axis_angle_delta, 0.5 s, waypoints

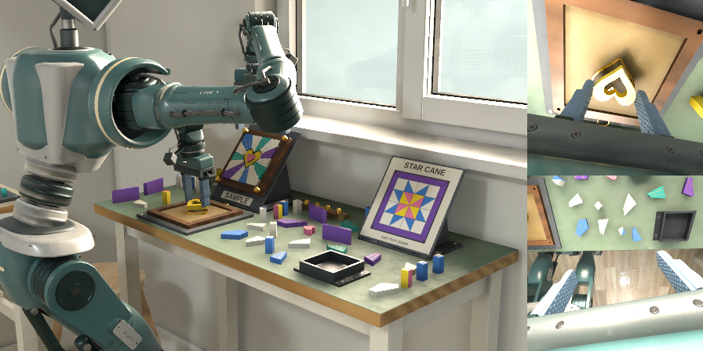R 300 -310 281, 0 0 -100, 20 -98 0, 110. L 352 -2 44, 8 1 -100, 0 100 1, 57. Base. Camera -763 -1481 572, 65 72 -25, 74 -68 -2

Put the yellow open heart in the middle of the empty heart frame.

right position: 0.0 0.0 0.0
left position: -0.2 -0.3 -0.3; rotation: -0.27 0.24 -0.93 0.1; gripper: 5.1
base: 0.0 0.0 0.0
